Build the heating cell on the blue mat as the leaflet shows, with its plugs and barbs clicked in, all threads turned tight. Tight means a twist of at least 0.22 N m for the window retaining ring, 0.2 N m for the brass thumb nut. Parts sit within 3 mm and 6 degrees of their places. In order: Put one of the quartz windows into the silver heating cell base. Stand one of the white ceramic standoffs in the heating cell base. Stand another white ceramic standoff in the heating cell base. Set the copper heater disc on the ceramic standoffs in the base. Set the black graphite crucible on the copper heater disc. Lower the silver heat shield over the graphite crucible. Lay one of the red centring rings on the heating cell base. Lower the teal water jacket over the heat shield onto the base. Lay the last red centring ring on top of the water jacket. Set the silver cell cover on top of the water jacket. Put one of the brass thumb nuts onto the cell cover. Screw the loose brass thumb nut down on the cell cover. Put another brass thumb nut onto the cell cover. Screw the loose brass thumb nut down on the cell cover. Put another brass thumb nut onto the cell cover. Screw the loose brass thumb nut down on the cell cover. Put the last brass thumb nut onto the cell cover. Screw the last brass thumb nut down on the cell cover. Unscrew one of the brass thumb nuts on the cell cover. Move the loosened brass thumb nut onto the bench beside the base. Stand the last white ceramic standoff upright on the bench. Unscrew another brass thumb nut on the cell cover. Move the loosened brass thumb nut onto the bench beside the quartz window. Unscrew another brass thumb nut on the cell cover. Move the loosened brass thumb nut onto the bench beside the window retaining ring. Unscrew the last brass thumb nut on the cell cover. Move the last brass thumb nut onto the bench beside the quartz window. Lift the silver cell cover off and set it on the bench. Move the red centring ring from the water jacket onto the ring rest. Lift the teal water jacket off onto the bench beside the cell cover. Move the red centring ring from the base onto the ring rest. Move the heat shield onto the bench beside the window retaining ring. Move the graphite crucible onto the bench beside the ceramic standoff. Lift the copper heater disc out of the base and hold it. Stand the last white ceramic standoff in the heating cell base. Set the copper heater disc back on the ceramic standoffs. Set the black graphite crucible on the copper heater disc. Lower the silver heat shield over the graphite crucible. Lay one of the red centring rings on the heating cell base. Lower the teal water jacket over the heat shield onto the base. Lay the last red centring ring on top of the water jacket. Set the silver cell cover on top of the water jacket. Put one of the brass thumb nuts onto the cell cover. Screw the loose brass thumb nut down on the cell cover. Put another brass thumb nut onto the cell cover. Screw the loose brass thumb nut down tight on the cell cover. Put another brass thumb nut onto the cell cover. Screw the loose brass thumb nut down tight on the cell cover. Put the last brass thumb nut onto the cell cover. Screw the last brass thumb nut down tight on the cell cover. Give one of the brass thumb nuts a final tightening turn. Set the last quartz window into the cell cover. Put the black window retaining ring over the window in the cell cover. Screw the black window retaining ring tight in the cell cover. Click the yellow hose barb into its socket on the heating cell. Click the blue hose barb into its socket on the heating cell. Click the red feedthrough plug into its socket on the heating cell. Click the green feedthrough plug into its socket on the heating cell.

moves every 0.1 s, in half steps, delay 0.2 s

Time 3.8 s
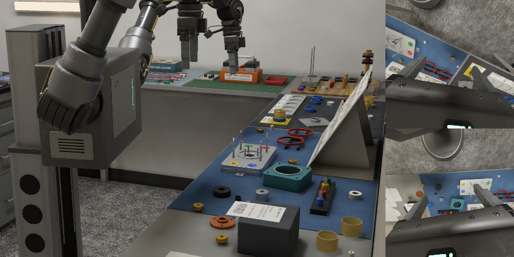C516 R500561615500600500518500598110e470492555 L538588730509599486516512598110e469517756

L488520519480500490500e459548542
L490524513480502490500e462552540
L491526507481504488500e464558541
L494528500479506487500e466564540
L497530492477506488500
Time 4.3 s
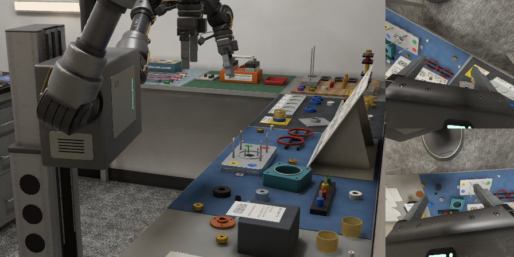C516 R500561615500600500518500598110e470492555 L535593734519594470518526595110e458530767

L501530483477508488500
L504530474477512486500
L509530463477514486500e499580528
L513526453477516486500e510580524
L517522444480520485500e520578519
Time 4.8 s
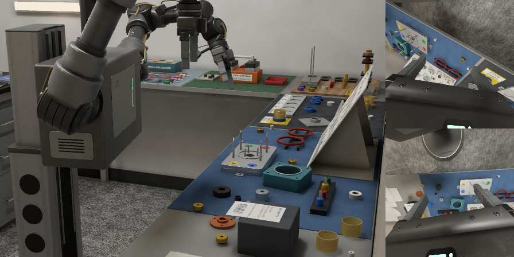C516 R500561615500600500518500598110e470492555 L535601730526583450530542586110e453549776

L518518436481522483500e527574513
L520512426481524483500e535568510
L522506420483526484500e549558503
L520502415485528483500e555550497
L517498412488530482500e561542493
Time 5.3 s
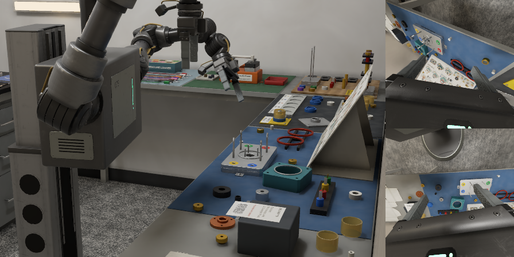C516 R500561615500600500518500598110e470492555 L540606714525568431551551569110e462568779

L511498410492532484500
L508498412495532485500
L504500413501534487500e579516476
Re498500499 L498502417505536489500e583494472
L495500424509536489500e577476465
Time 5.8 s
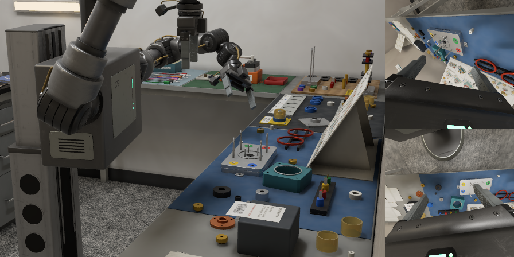C516 R500561615500600500518500598110e470492555 L543606691512559420575547546110e481576775

L491502433514536488500e575468466
L489504443518534488500e571460460
L489504454522532488500e565450458
L490504466525530487500e558442455
L492504477527528487500e546432456
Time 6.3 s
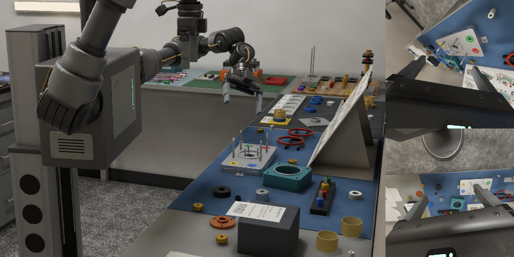C516 R500561615500600500518500598110e469492555 L542607673494568427591534524110e500567765

L494502489529526488500e539426453
L496500500531524489500e530422454
L498498510532520490500e521422455
L502494520533516488500e511424457
L504490528531514487500e502424458
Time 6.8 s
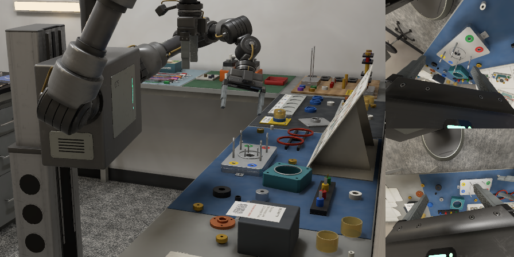C516 R500561615500600500518500598110e470492555 L540607669487585449598520507110e510548753

L504486532531512489500e497426460
L505484535530508491500e492432462
L507482535527506492500e489438465
L507480535525504491500e484442470
L505478535523504492500e484448472
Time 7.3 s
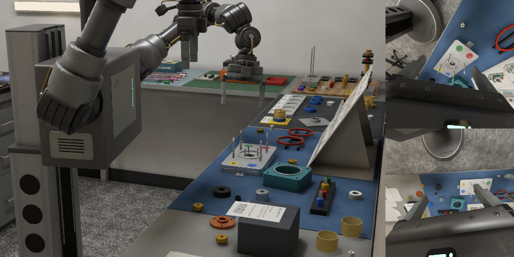C516 R500561615500600500518500598110e469492555 L541604677492597476600509501110e508530743

L503478534520502493500e482454475
L503480529518500494500e481460477
L503482525515500495500e483468482
L502486520512500496500e486476486
L502488516508500497500e489480489
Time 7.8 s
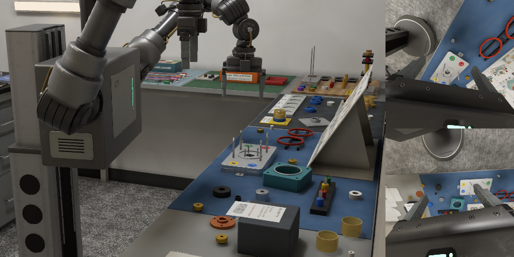C516 R500561615500600500518500598110e469492555 L542599686498600494600502500110e504519737

L502492512505500498500
hold
L499498502503500499500
hold
hold
